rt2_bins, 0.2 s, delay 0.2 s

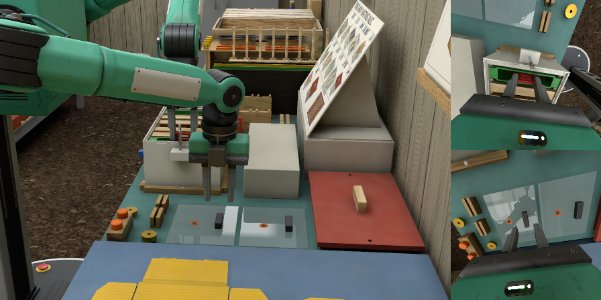R 557 -379 851, -1 1 -100, 100 -1 -1, 34. L 460 -192 905, 0 -1 -100, -100 0 0, 35. Base. Camera 652 -1400 1344, -8 93 -36, 100 8 0

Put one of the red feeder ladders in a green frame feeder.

0 128 128 128 128 128 128 177 128 128 126 128 128 128 187 128 128 128
